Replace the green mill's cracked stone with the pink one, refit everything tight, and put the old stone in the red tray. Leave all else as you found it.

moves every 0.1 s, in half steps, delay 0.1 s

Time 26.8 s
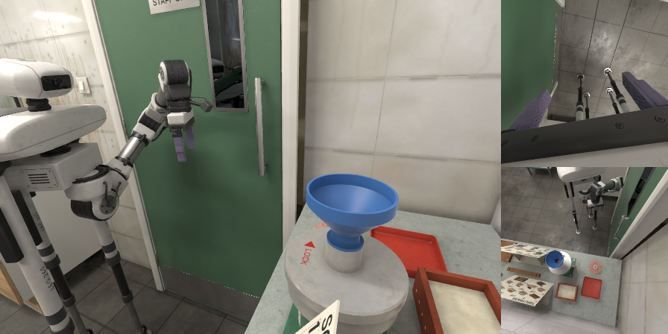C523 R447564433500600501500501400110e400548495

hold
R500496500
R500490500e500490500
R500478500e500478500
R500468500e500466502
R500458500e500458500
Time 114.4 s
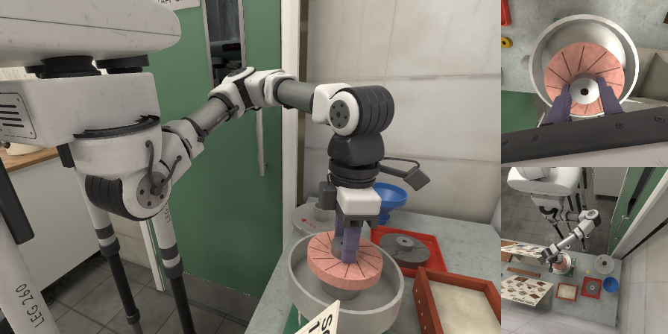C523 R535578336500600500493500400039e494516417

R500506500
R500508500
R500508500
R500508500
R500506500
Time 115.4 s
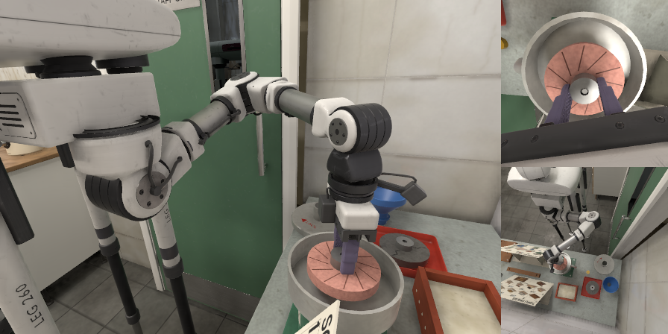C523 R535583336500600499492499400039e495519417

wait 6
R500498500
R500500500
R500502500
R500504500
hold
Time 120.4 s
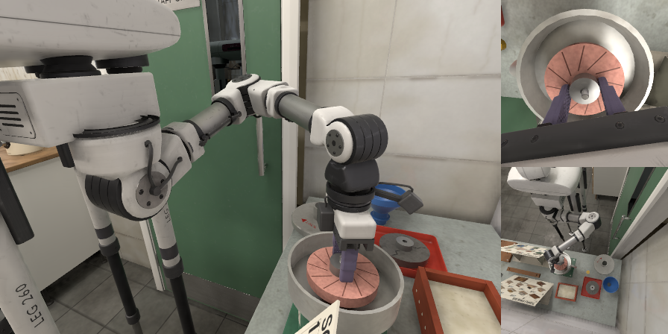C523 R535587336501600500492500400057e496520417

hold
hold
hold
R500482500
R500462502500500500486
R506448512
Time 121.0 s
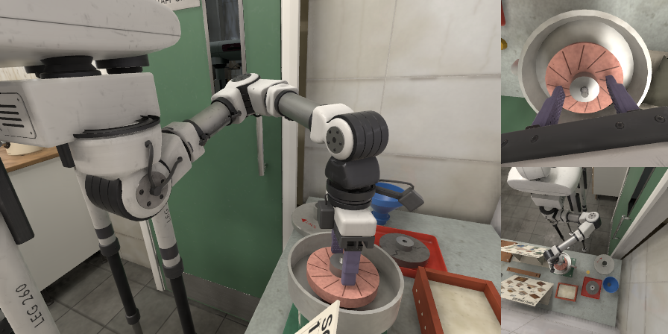C523 R535583336501600500492500400064e495518417

R513446526500498500500
R528462553
R541480581500496500500
R549494598
R554500606500496500500
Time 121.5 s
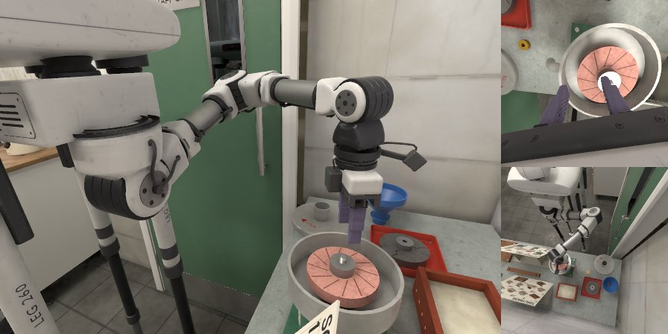C523 R542575349501600500495500400050e489518421

R556506610500496500500e467516521
R554516608500496500500
R551538602502496500500
R547562590502496500500
R539586575502496500500
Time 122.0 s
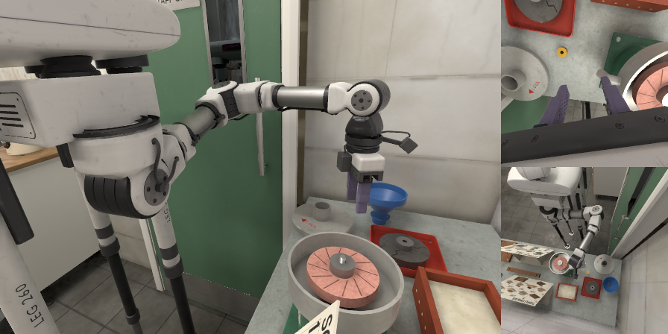C523 R557582378500600500498500400050e481526427

R530604557500496500500
R521614539500496500500
R515618526502496498500
R508610514
R504596508
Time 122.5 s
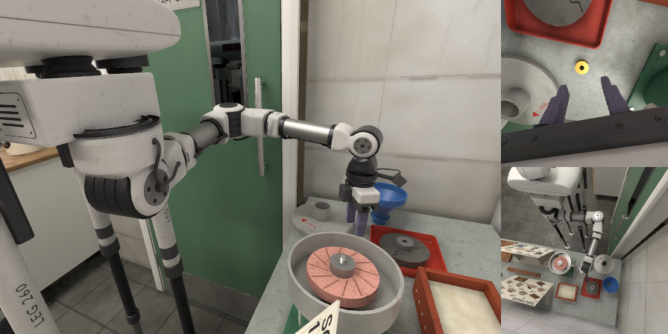C523 R562610388500600500501500400050e482541429

R502570502500500500500
R500544500
R500520500
hold
R500500500
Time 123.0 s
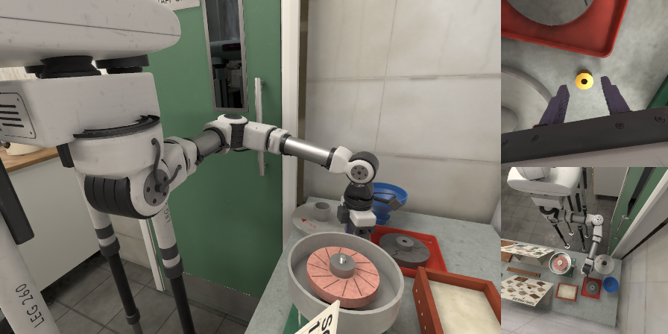C523 R562621389500600500501500400050e483546429

hold
R500502500
R500512500
R500524500
R500530500
R500530500500500500487
R498526500
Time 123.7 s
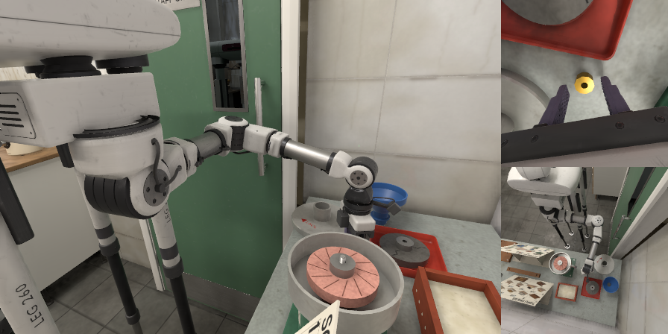C523 R562626389500600500501500400050e484549428

R500518500
R500510500
hold
hold
R500500502500500500463
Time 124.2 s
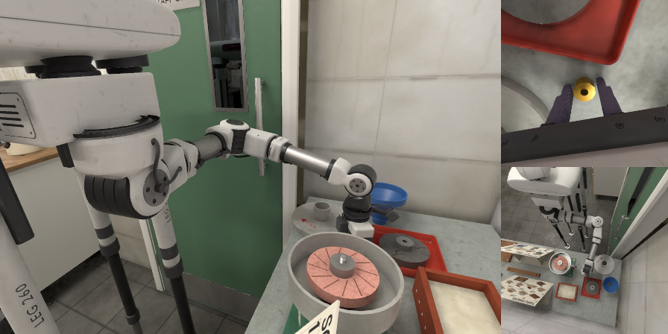C523 R562629389500600500501500400037e484550428

hold
hold
hold
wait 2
R500480500500494500500
R498456498500484500500
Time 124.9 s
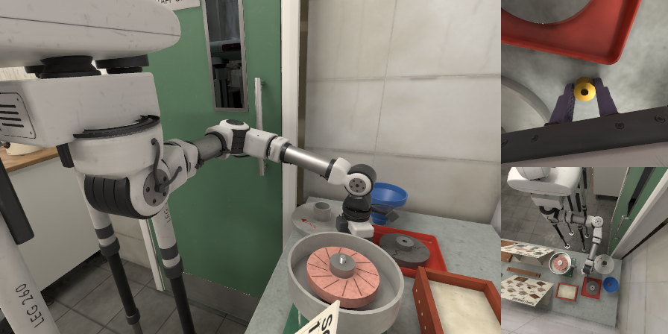C523 R562629389500600500502500400030e484550428

R498426498500470500500
R498408494500458500500
R498408492500454500500
R496420490500454500500
R496436492500444502500
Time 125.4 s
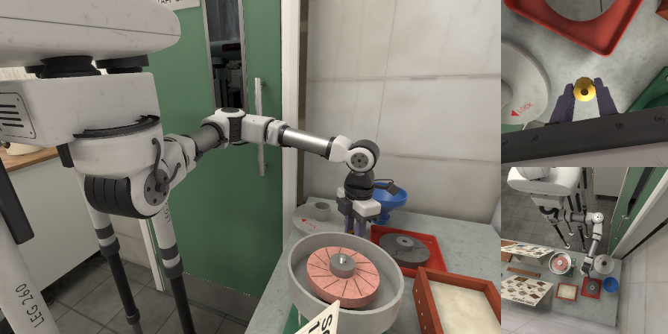C523 R562609388500600500533500406030e482538429

R496444490500426502500
R496444486500408500500e500472496
R491442482500398500500e496466496
R489440480498392500500
R487440476498390500500
